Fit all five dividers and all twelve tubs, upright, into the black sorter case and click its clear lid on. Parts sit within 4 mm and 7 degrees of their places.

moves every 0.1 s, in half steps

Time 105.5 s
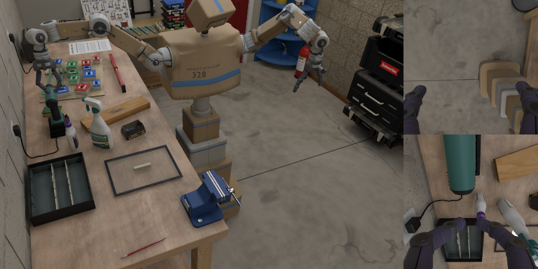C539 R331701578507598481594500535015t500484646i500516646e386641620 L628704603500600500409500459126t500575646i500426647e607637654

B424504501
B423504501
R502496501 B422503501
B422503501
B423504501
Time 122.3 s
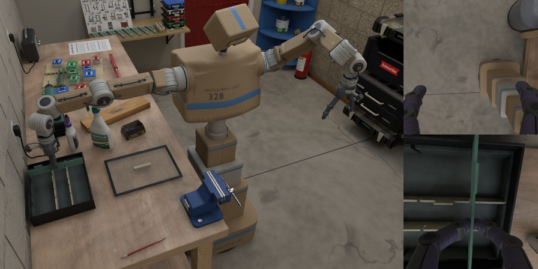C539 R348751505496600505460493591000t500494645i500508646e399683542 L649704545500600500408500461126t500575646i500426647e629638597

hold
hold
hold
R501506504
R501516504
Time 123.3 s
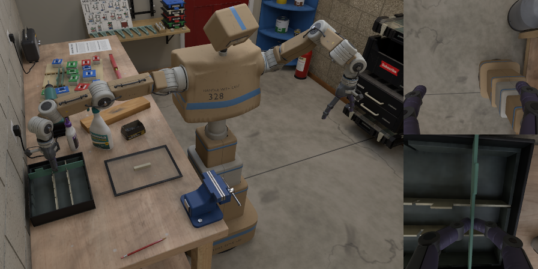C539 R348755505497600506460493591000t500494645i500508646e399684541 L649704545500600500408500461126t500575646i500426647e629638597

R503498503
R502498507
R498500510
hold
R500500506
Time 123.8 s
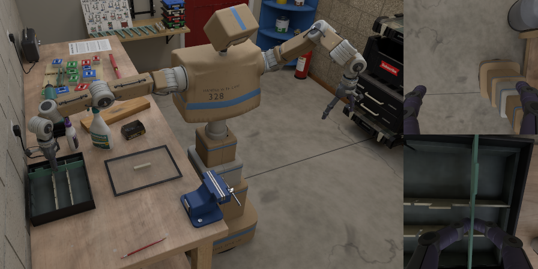C539 R347755506497600506460493591000t500494645i500508645e399684542 L649704545500600500408500461126t500575646i500426647e629638597

R501498503
R504498501
R504498501
hold
hold
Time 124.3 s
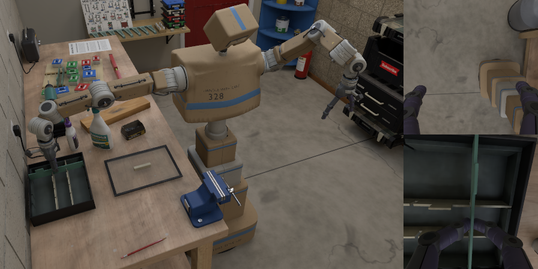C539 R347756505497600506460493591000t500494645i500508645e399684541 L649704545500600500408500461126t500575646i500426647e629638597

hold
hold
R503504503
R503512503
R502512505
R502506505
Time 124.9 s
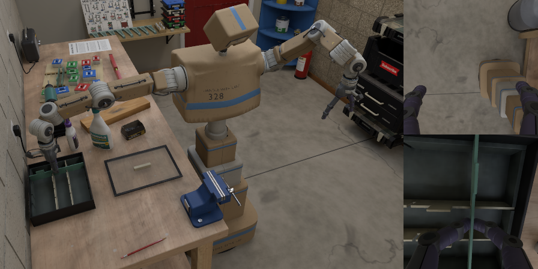C539 R347758505497600506460493591000t500494645i500508645e400685541 L649704545500600500408500461126t500575646i500426647e629638597

R501502503
hold
R501498504
hold
R502498505
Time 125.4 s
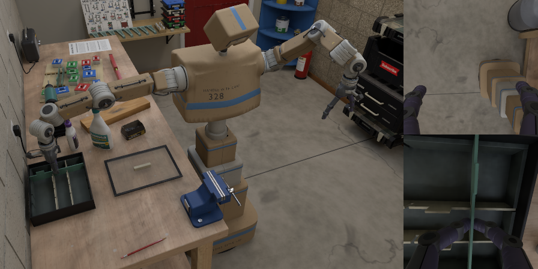C539 R347759505497600506460493591000t500494645i500508645e400685540 L649704545500600500408500461126t500575646i500426647e629638597

R506498507
R505500504
hold
R501498503
R501498504
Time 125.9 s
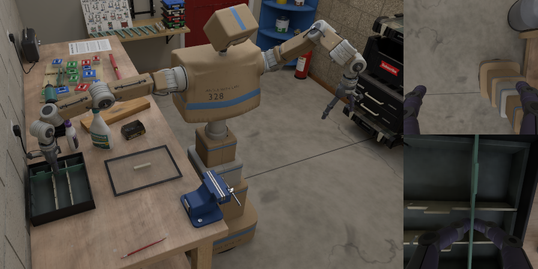C539 R348760505497600506460493591000t500494645i500508645e400685540 L649704545500600500408500461126t500575646i500426647e629638597

hold
hold
hold
R503504503
R503510503
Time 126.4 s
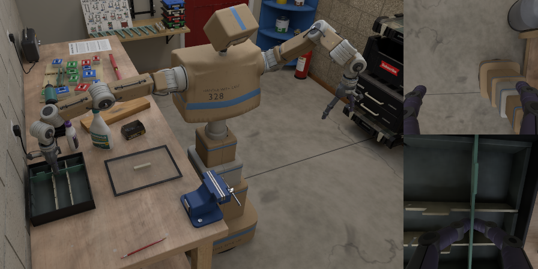C539 R347761505497600506460493591000t500494645i500508645e400685540 L649704545500600500408500461126t500575646i500426647e629638597

R503510503
R503504503e505494493
R502500505
hold
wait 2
Rt500510495i500482491
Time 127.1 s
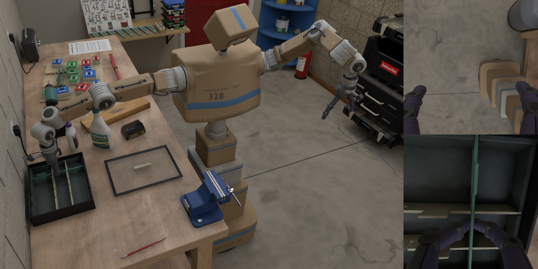C539 R347763505497600506460493591000t500494645i500508645e400685539 L649704545500600500408500461126t500575646i500426647e629637597

Rt500499500i500499500
Rt500498500i500502500
Rt500497500i500504500
Rt500493500i500506500
Rt500492500i500507500
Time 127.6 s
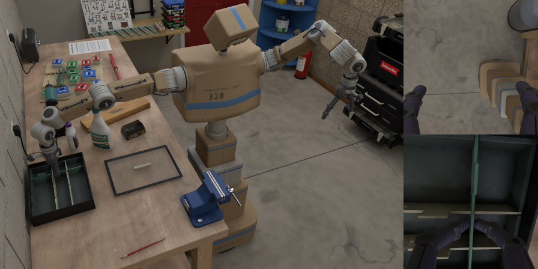C539 R347763505497600506460493591007t500489646i500512646e400685539 L649704545500600500408500461126t500575646i500426647e629637597

R503496503t500495500i500503500
hold
R503488503i500499501
R503472503
R503446503
